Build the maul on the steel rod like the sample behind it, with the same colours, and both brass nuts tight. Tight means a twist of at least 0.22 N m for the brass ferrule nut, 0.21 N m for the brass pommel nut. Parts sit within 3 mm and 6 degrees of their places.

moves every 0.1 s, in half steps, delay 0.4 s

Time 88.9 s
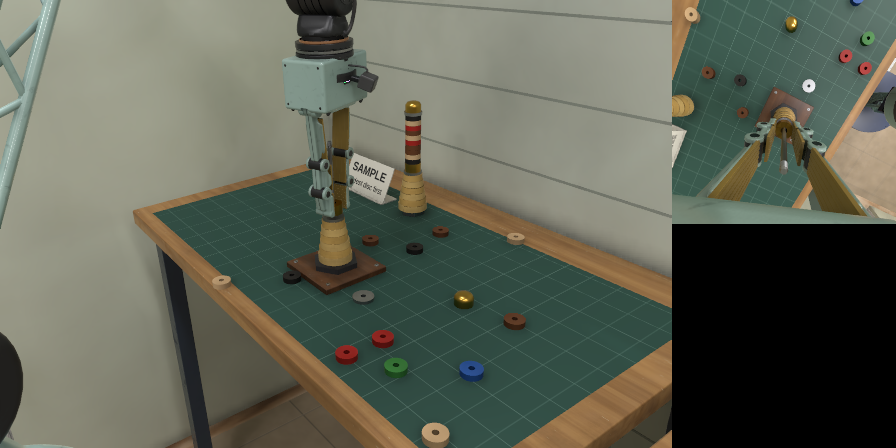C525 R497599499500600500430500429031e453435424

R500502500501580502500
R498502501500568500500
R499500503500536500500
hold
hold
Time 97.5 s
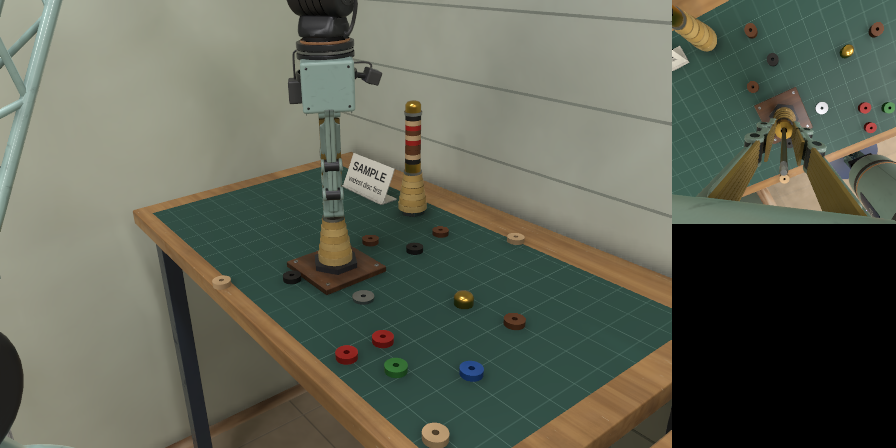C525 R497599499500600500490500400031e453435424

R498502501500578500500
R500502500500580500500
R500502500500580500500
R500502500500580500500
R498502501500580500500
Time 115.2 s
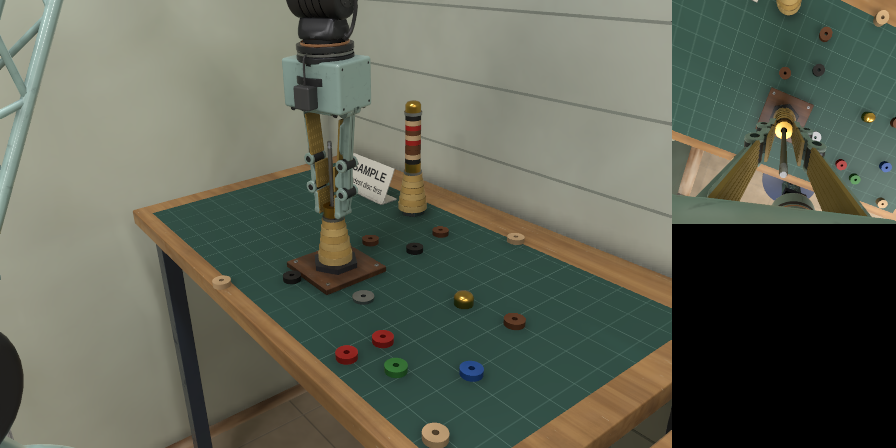C525 R497600499500600500566500425031e454435424

R500502500498580501500
R499502498500580500500
R500502500500580500500
R498502501498580501500
R498502501500578500500
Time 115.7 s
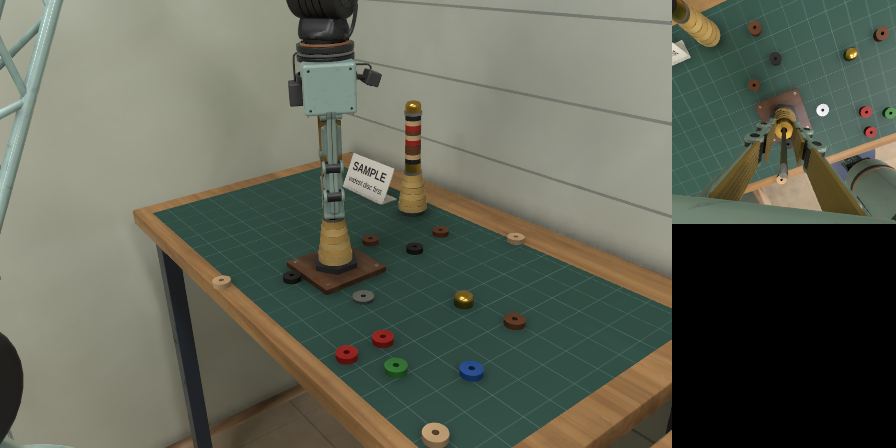C525 R497600499500600500494500400031e454435424

R500502500500580500500
R500502500498580501500
R500502500498580501500
R498502501500580500500
R500502500500580500500
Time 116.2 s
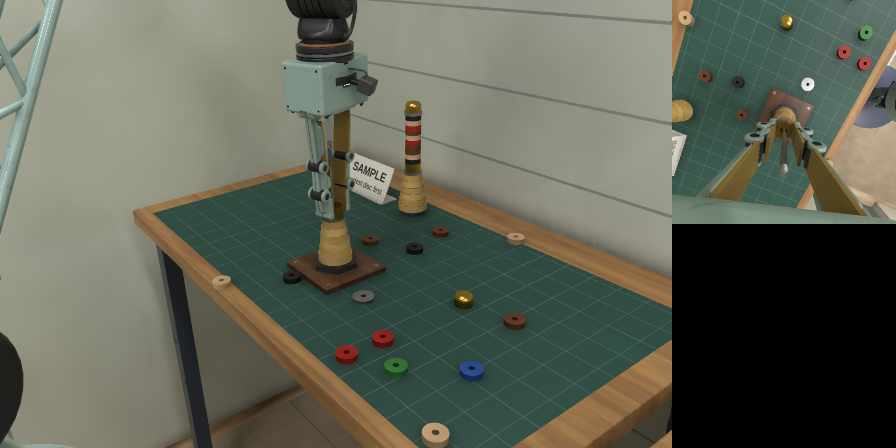C525 R497600499500600500427501432031e454435424

R500502500500570500500
R500500500500542500500
hold
hold
R500500500500500500514
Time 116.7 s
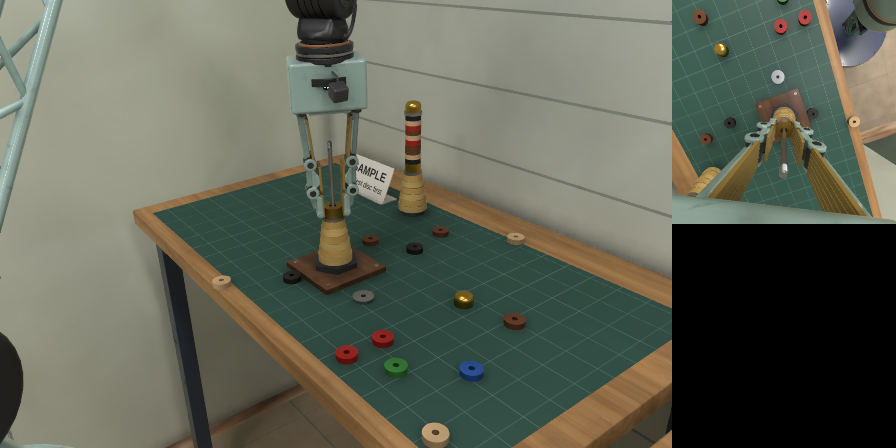C525 R497600499500600500400500502031e453435424

hold
hold
hold
hold
R500500500500478500500
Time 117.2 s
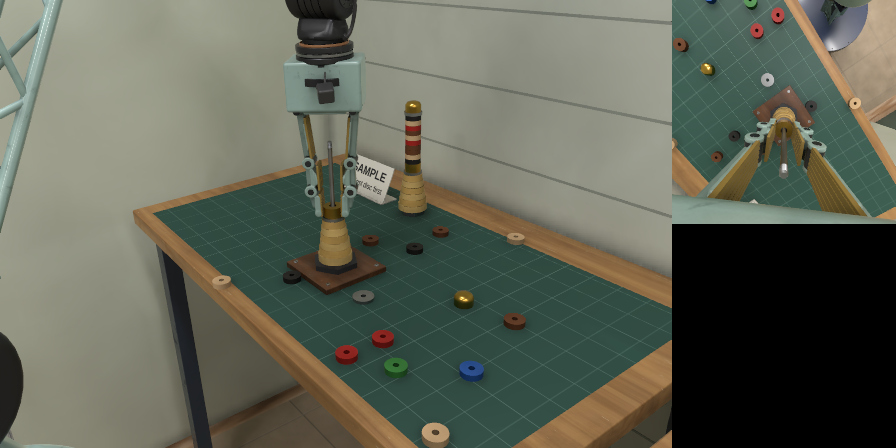C525 R497600499500600500401500514038e453435424

R500500500500444500500
R500500500500424500500
R500500500500418500500
R500500500500418500500
R500500500500418500500
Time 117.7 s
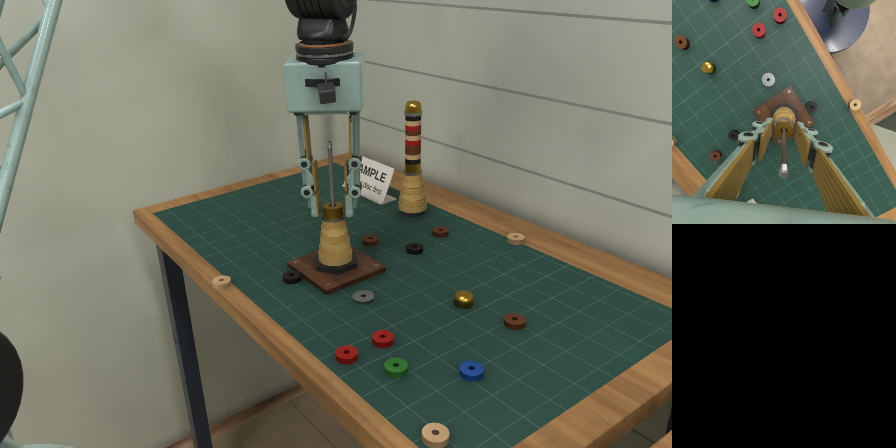C525 R497600499500600500400500501045e453435424

R500500500500420500500
R500500500500422500500
R500500500500422500500
R500500500500420500500
R500500500500420500500
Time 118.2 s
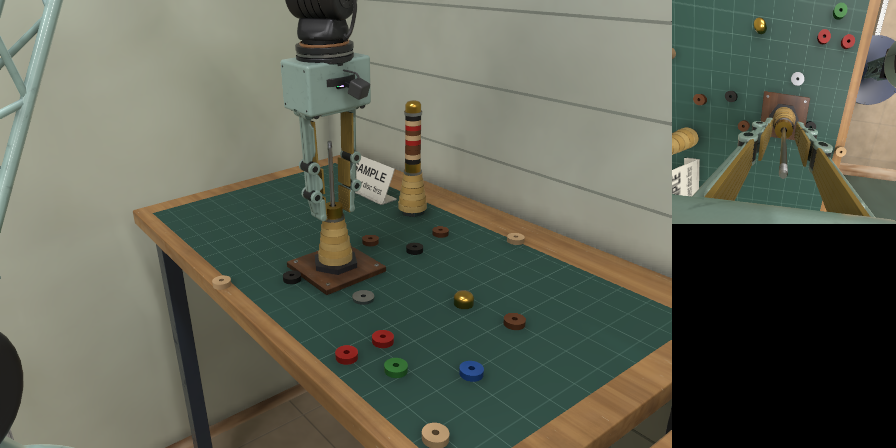C525 R497600499500600500429500430045e454435424

R500500500500420500500
R500500500500418500500
R500500500500418500500
R500500500500420500500
R500500500500420500500
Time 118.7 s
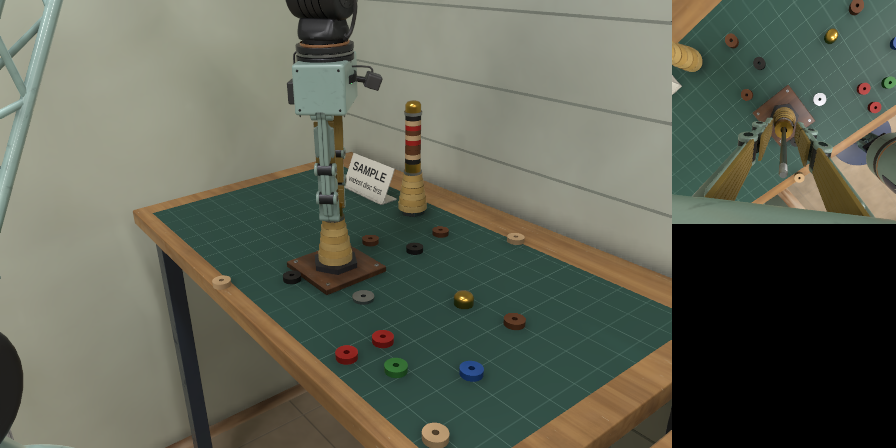C525 R497600499500600500497500400045e454435424

R500500500500418500500
R500500500500420500500
R500500500500420500500
R500500500500422500500
R500500500500422500500
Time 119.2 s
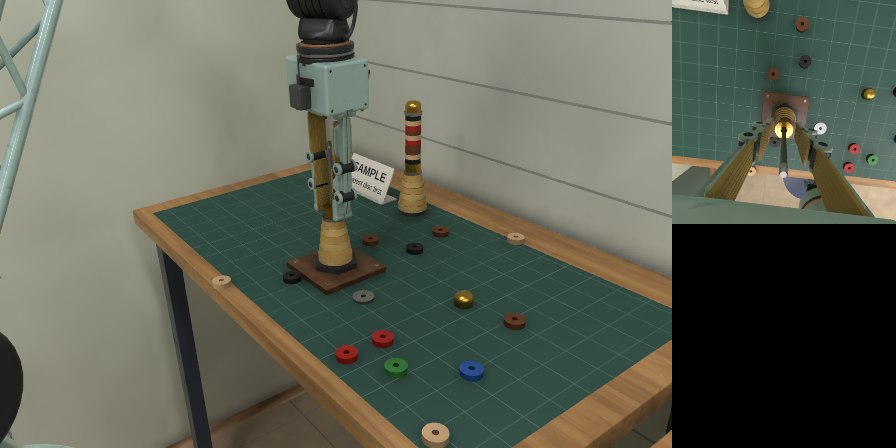C525 R497600499500600500569500427045e454435424

R500500500500420500500
R500500500500420500500
R500500500500420500500
R500500500502418499500
R501500502502418499500
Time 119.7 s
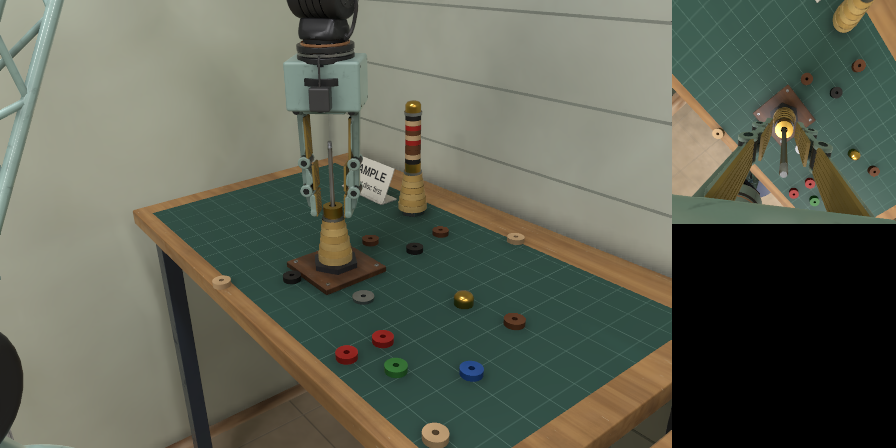C525 R497600499500600500600500504045e454435424

R500500500500420500500
R500500500500420500500
R500500500500418500500
R500500500500418500500
R500500500500436500500
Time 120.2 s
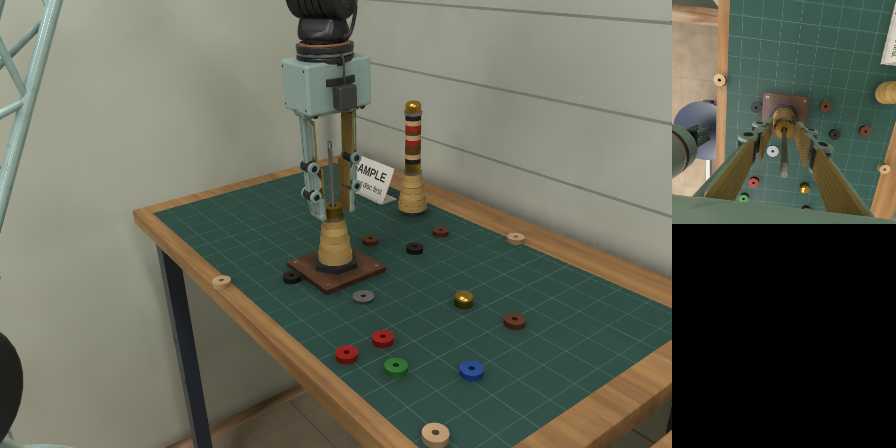C525 R497600499500600500574500568045e454435424

R500500500500468500500
R500500500
hold
R500500500500502500475
R500500500
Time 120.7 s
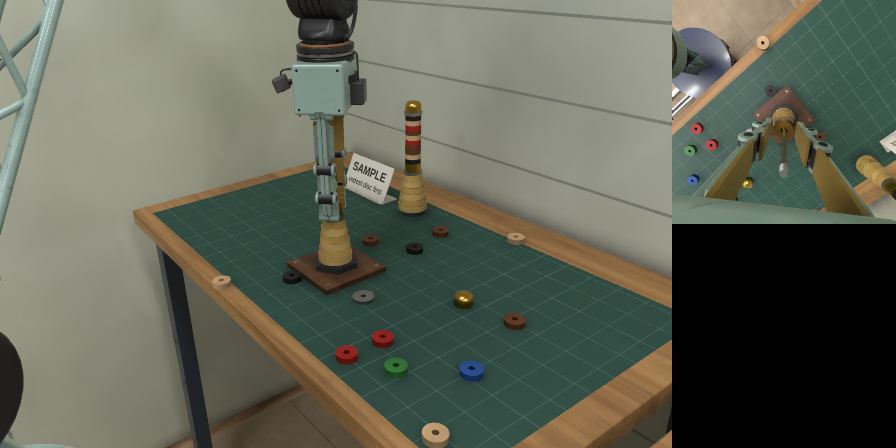C525 R497600499500600500513500599045e454435424

hold
hold
hold
hold
R500500500500514500500
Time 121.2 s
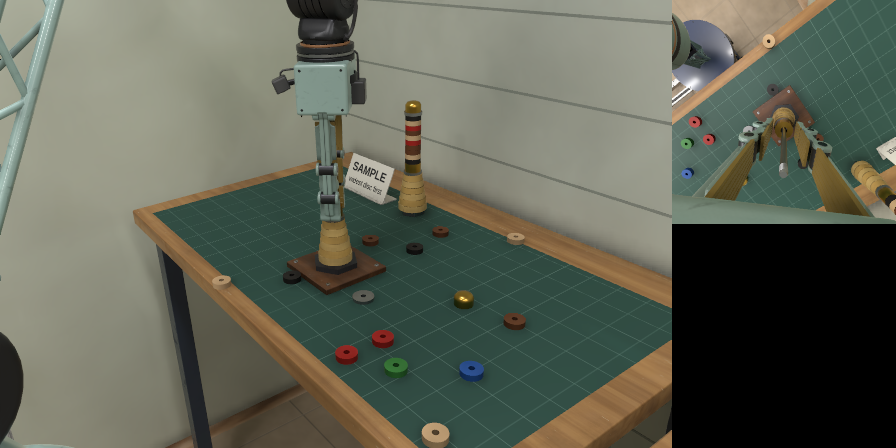C525 R497600499500600500514500599032e454435424

R500500500500546500500
R500502500500572500500
R500502500500580500500
R500502500500578500500
R500502500500578500500
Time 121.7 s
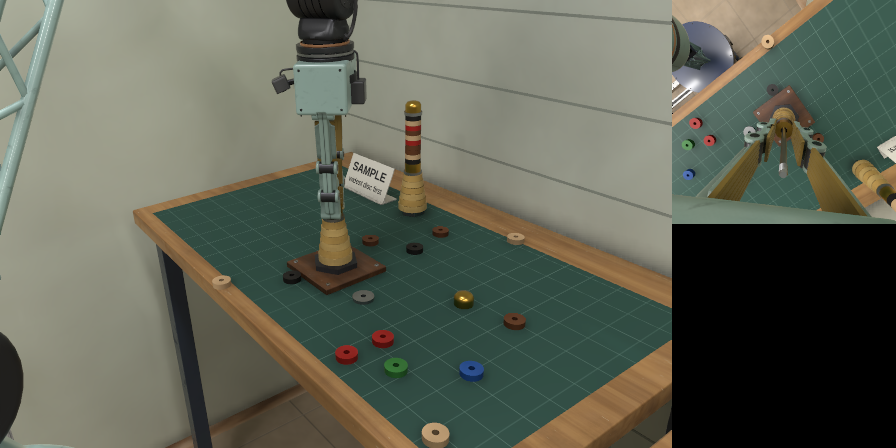C525 R497600499500600500523500597031e454435424

R500502500500580500500
R500502500499580498500
R500502500499580498500
R500502500500580500500
R500502500500580500500
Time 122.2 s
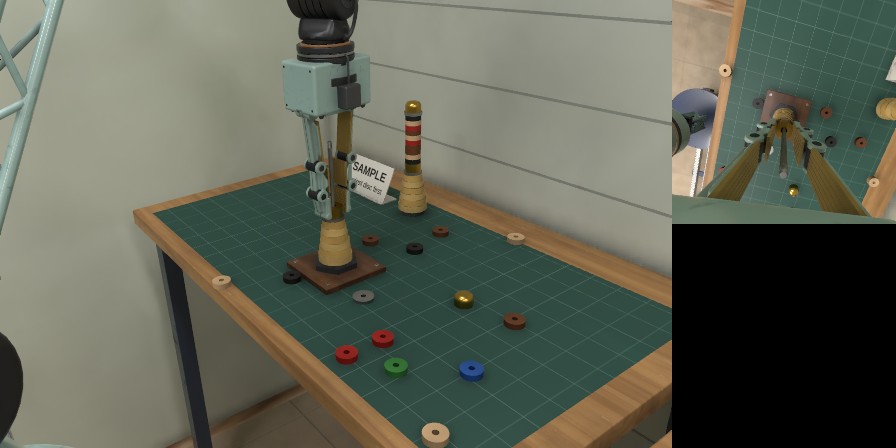C525 R497600499500600500588500548031e454435424

R500502500500578500500
R499502498500578500500
R500502500500580500500
R500502500500580500500
R500502500500578500500
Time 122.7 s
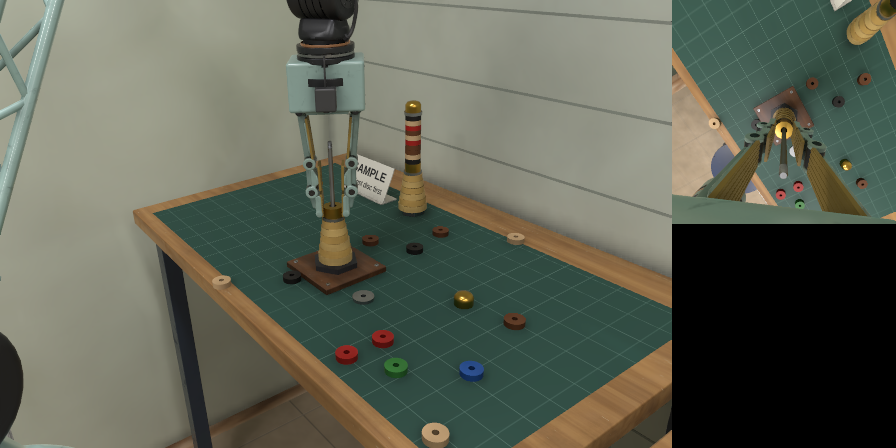C525 R497600499500600500598500481031e454435424

R500500500500578500500
R500500500500574500500
R500500500500566500500
R500500500500560500500
R500500500500560500500
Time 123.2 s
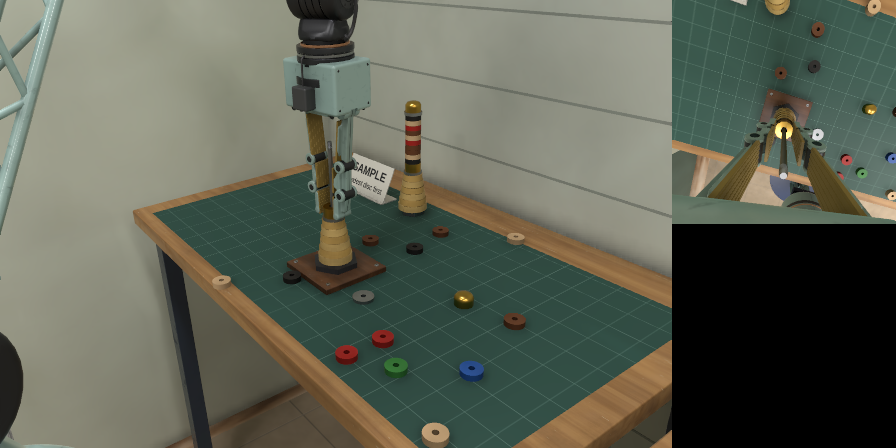C525 R497601499500600500552500415031e454435424

R500500500500562500500
R500500500500562500500
R500500500500560500500
R500500500500558500500
R500500500500556500500
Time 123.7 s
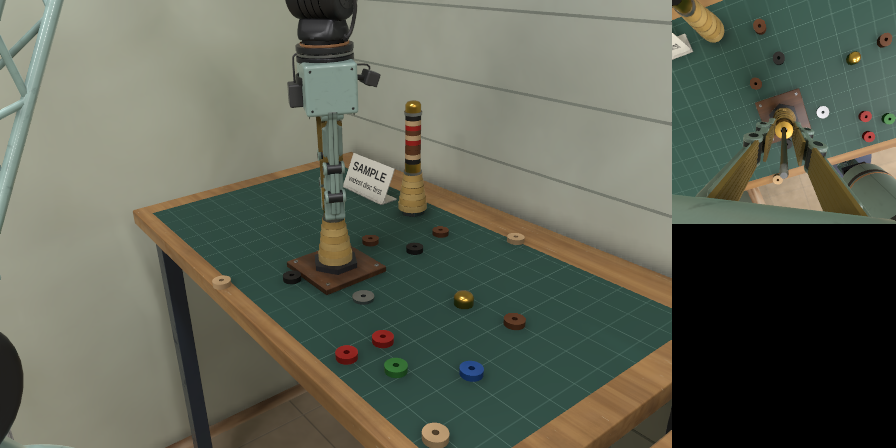C525 R497600499500600500499500400033e454435424

R499500498500554500500
R498500501500556500500
R498500501500558500500
R500500500500544500500
R502500499501522502500
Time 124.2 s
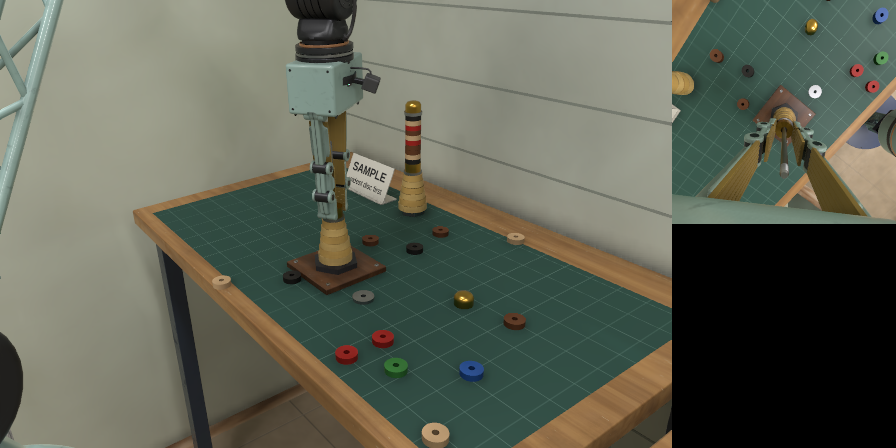C525 R497600499500600500451500413032e454435424

hold
R500500500
R500500500499500498522
hold
hold
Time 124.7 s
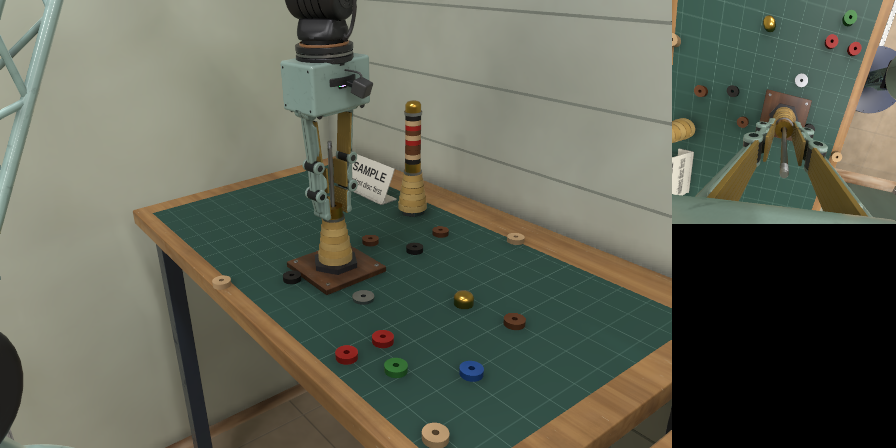C525 R497600499500600500424500435033e454435424

hold
hold
hold
R508498490
R518494476
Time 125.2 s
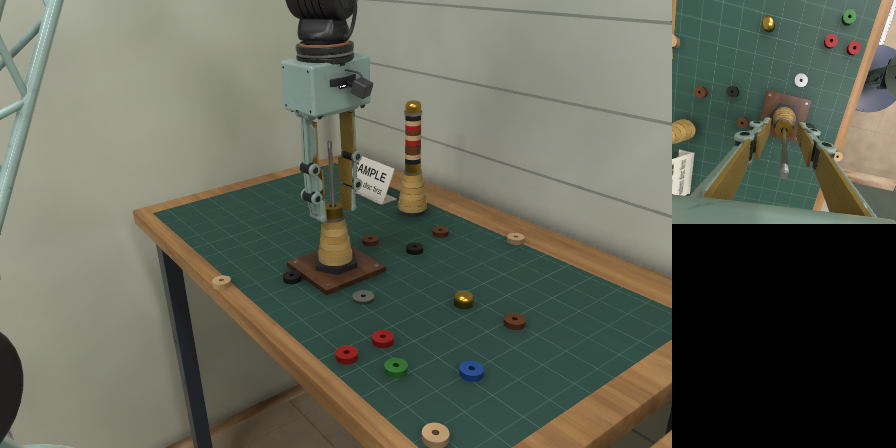C525 R497600499500600500424500435055e454435424

R535486457
R548482447
R551486453500494500500
R544494471500486500500
R538504496497478499500
R532512516497472499500
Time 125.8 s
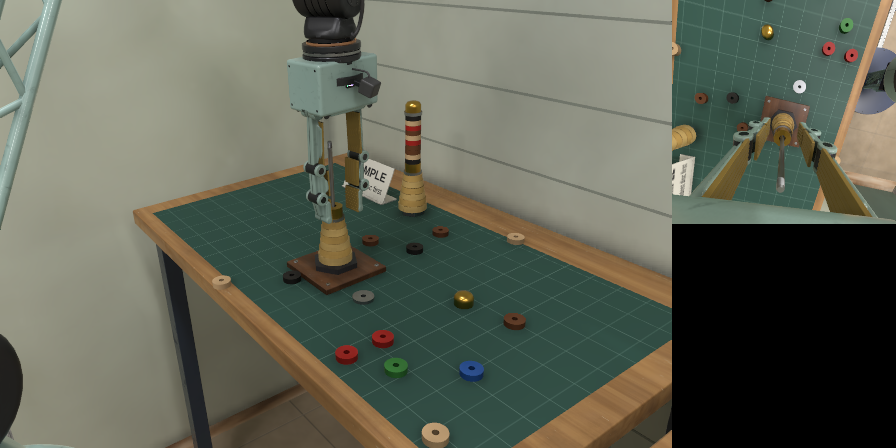C525 R503598492500600500424500435055e456433418

R527518530497466499500
R527520530499464498500
R527520534501464497500
R528520533501464497500
R528520533501464497500
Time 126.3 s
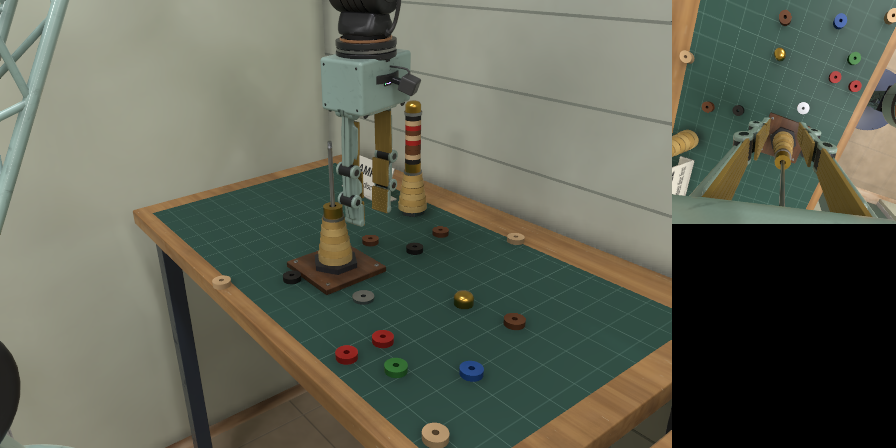C525 R513599489499600500438499422055e462436420

R528520531502464499500
R526518532502464499500
R528520531502464499500
R527520534502466499500
R528520531502466499500
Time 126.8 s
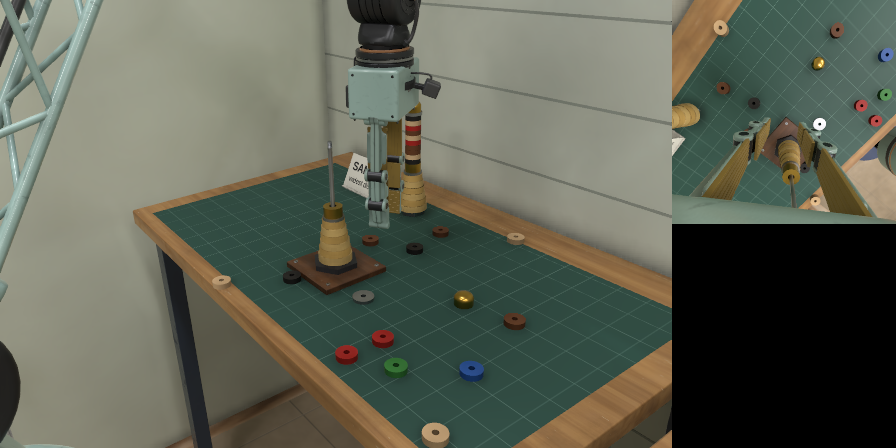C525 R521604498499600499469499405055e469443428

R528518531504464498500
R527520530504464498500
R521524528502464499500
R518528525501464497500
R514530516501468497500
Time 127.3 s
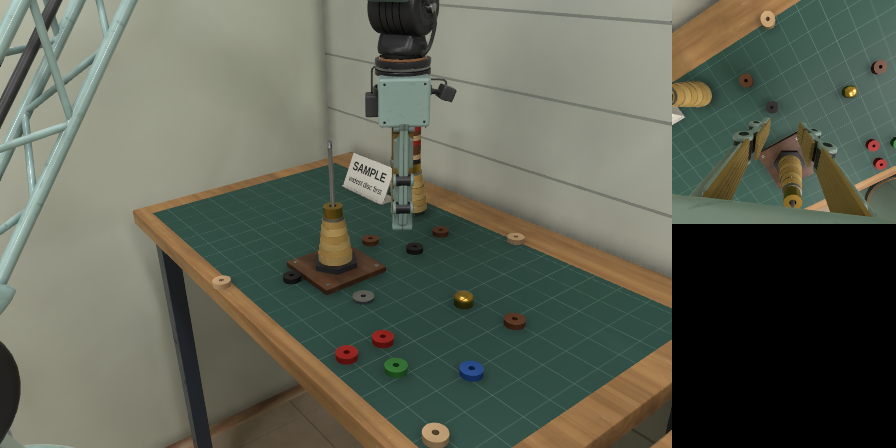C525 R529609507499600499503499400055e475451436

R508528507502472499500
R503524503502480499500
R501514502502488499500
R500506500502494499500
hold
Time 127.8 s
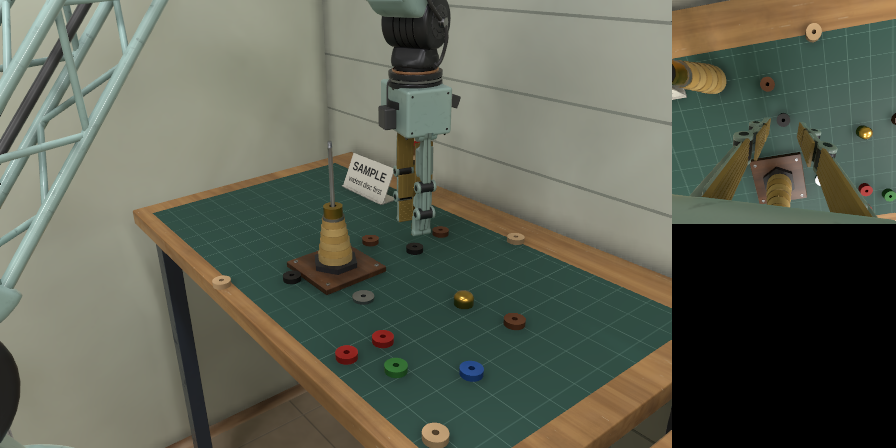C525 R534618513499600499538499408055e480457442

hold
hold
R500510500
R500522500
R501532502
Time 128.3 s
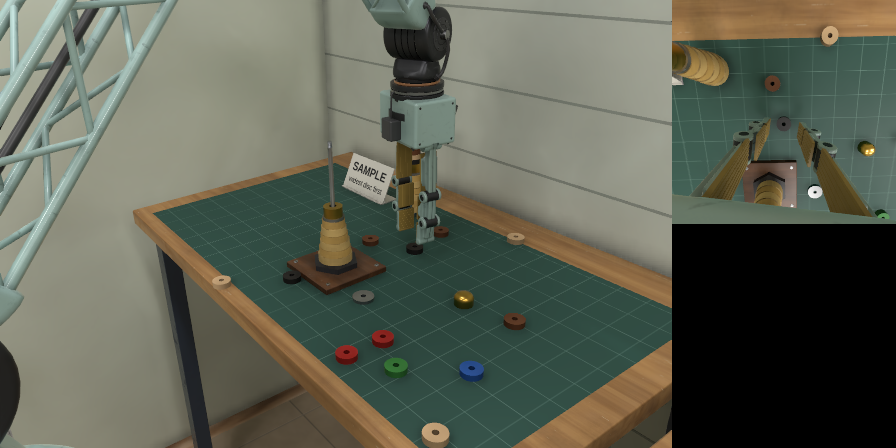C525 R534619513500600500544500410055e480458442

R500532500
R500526500
R500514500
hold
hold
